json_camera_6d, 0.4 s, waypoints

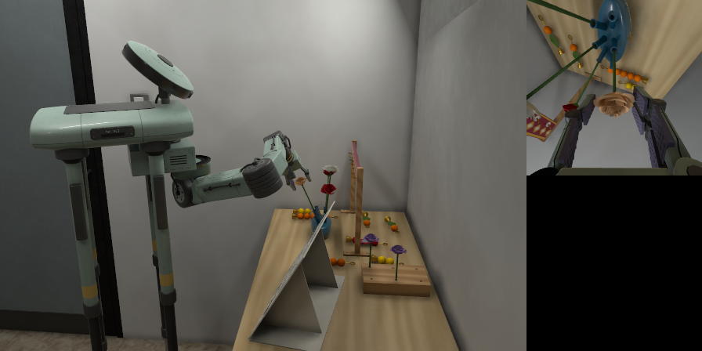R 146 21 1943, 42 57 71, -90 38 23, 56. Base. Camera 802, -2 -96 -29
{"arm": {"position": [0.146, 0.021, 1.943], "rotation": [0.139, 0.733, -0.666, -0.899, 0.376, 0.226], "gripper": 0.056}, "base": [0.000, 0.000, 0.000]}

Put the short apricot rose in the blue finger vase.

{"arm": {"position": [0.158, 0.046, 1.948], "rotation": [0.138, 0.733, -0.666, -0.898, 0.376, 0.227], "gripper": 0.044}, "base": [0.000, 0.000, 0.000]}
